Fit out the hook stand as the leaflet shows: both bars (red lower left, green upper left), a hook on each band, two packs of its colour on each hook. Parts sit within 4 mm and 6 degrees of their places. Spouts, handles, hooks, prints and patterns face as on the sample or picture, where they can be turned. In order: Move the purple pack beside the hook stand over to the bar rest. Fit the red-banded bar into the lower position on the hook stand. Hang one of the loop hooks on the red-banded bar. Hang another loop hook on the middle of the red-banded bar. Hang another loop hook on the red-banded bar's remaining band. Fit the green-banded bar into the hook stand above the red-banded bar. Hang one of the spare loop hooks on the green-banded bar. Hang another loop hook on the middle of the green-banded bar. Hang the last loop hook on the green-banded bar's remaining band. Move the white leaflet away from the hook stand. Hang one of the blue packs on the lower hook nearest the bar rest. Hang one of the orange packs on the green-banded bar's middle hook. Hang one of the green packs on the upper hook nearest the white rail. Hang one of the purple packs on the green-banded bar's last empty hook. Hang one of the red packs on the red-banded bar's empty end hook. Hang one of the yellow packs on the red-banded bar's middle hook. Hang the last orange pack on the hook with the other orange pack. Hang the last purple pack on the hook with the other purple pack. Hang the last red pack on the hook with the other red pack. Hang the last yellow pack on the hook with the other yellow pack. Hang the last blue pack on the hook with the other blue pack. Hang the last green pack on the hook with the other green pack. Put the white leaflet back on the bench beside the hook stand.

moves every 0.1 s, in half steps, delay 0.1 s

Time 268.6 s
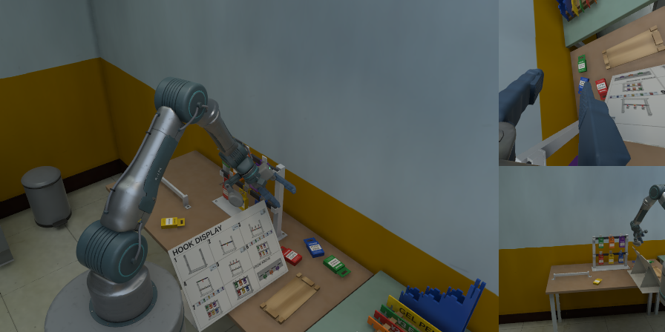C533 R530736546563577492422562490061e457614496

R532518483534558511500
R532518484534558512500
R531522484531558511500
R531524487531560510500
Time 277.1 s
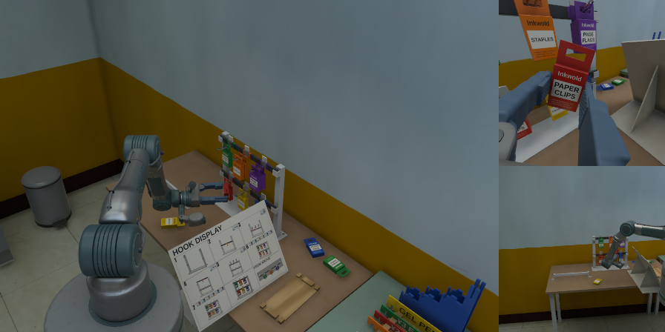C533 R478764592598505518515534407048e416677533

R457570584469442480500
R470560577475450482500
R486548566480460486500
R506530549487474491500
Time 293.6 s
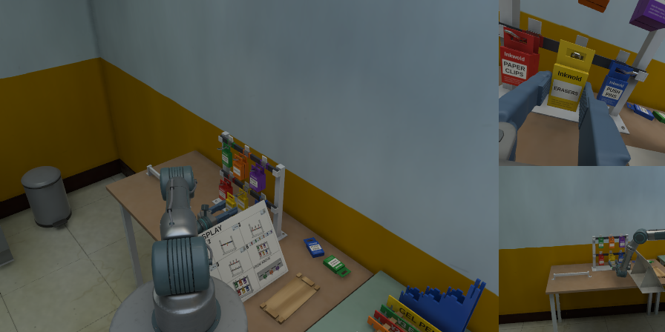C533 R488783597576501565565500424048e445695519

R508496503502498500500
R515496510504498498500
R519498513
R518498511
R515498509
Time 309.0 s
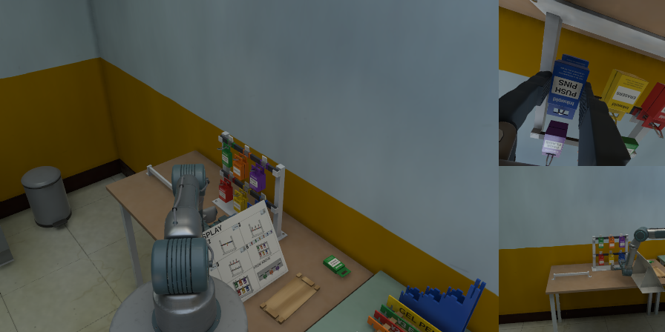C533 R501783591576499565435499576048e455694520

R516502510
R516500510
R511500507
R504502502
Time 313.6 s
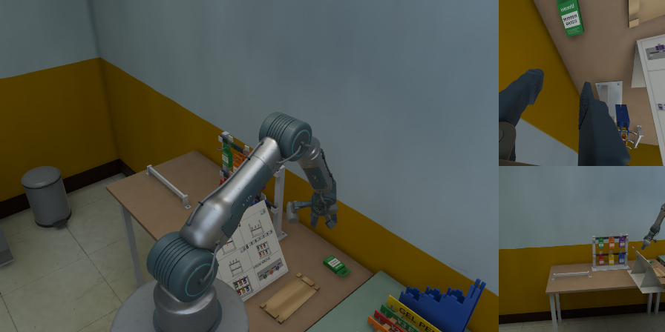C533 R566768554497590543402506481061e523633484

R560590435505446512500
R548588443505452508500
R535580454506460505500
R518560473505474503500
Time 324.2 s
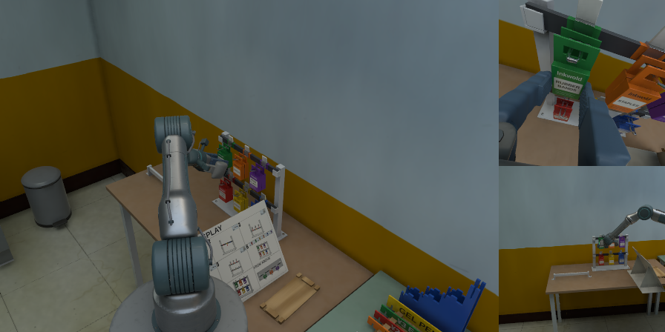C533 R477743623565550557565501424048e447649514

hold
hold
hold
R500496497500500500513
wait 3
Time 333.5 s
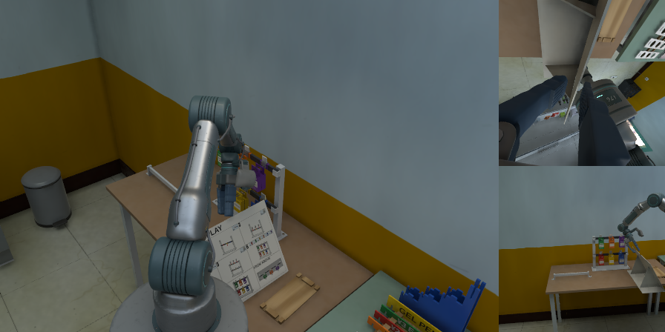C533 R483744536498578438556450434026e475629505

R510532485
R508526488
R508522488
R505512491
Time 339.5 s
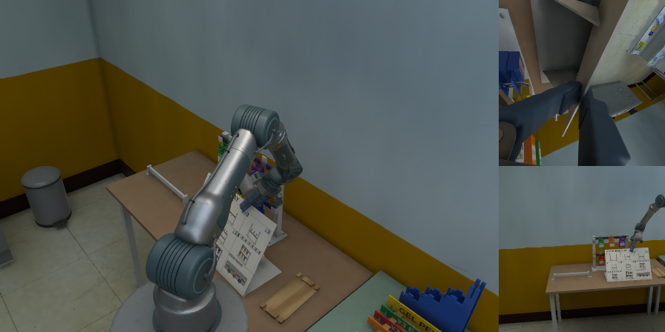C533 R495752560438578505433450446002e505633497

hold
hold
R499498497500500500516
hold
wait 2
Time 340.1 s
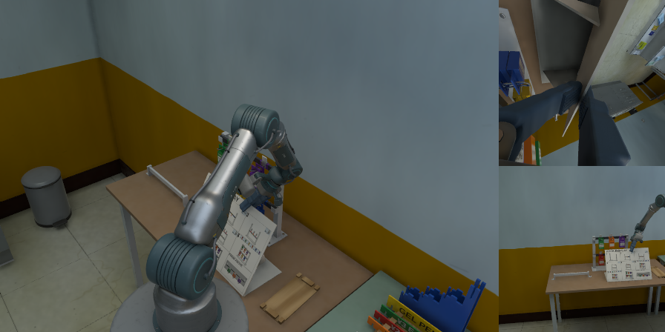C533 R495752560438578506433450446004e505633497

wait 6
R501498498
hold
hold
hold
R505484503
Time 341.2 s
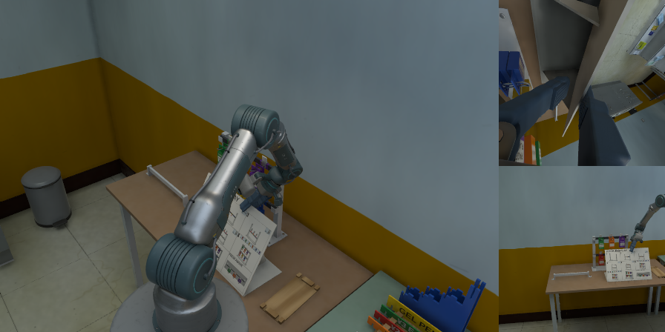C533 R495752560438578505433450446022e505633497

R512468508
R516454512
R516452512
R515454511
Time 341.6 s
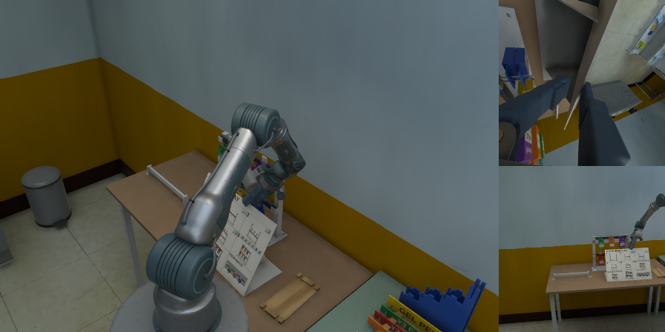C533 R498746562438578505433450446022e505632496

R512464508
R506478505
hold
hold
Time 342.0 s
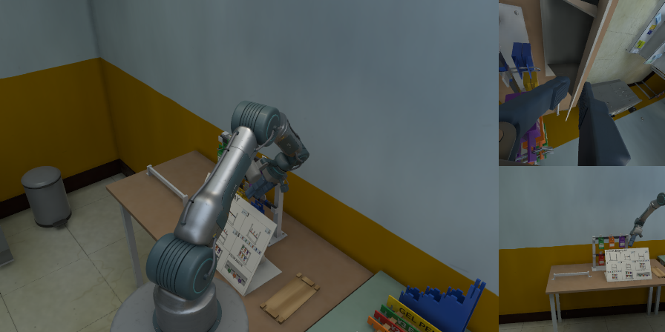C533 R500740564438578505433450446022e505630495

hold
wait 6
R495484487500500500510
R489470473500500500540
R484454459500500500540
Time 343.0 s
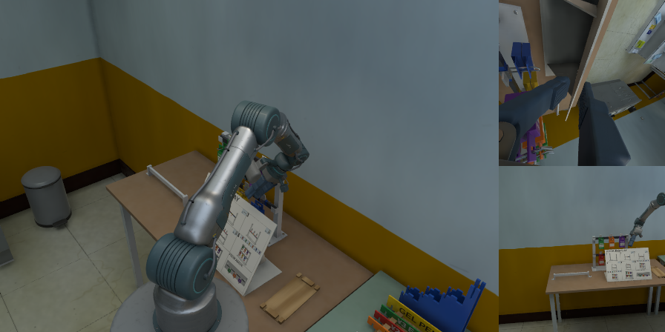C533 R500739563437578505433450446022e505629494

R479446450500500500540
R478440448500498500531
R479444451
R485456462
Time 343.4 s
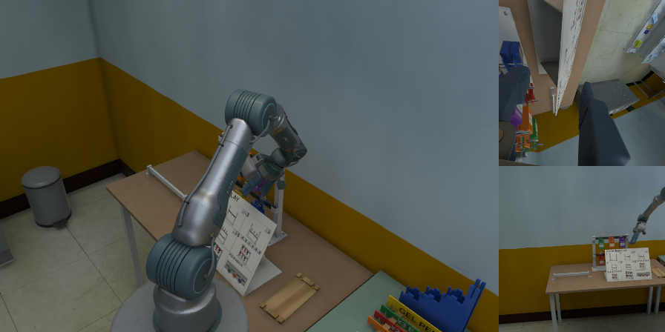C533 R496729554438578506433450446087e501617487

R488470474
R493482486
hold
hold
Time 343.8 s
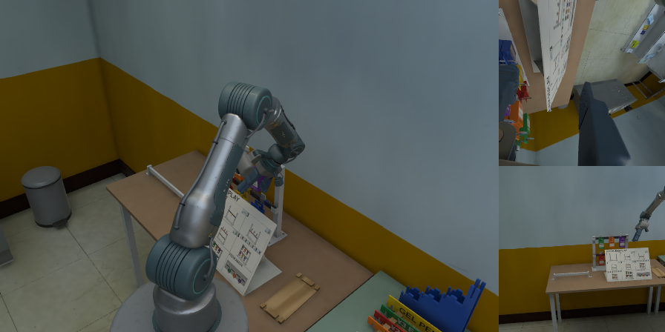C533 R494722548438578505433450445089e498611481

hold
hold
hold
hold
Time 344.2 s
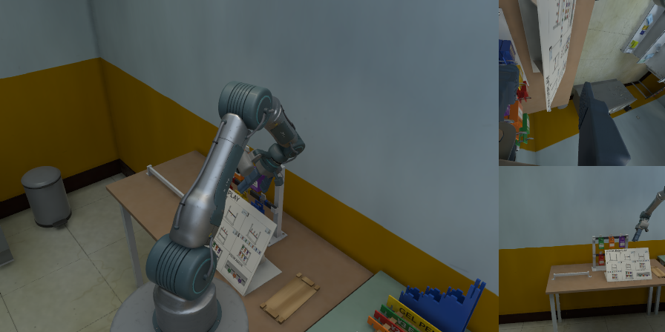C533 R494722548438578505433450445089e498611481

hold
hold
hold
hold
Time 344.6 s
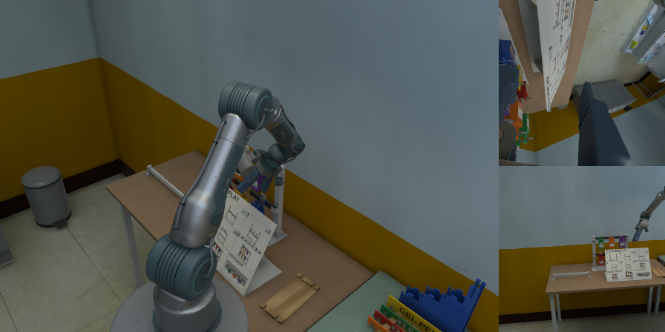C533 R494722548437578505433450445089e498611481

hold
hold
hold
hold
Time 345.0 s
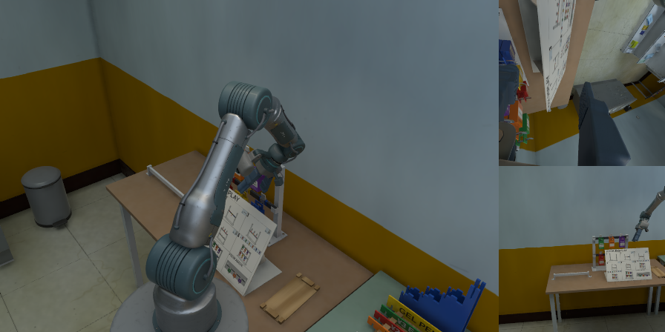C533 R494722548437578505433450445089e498611481

done
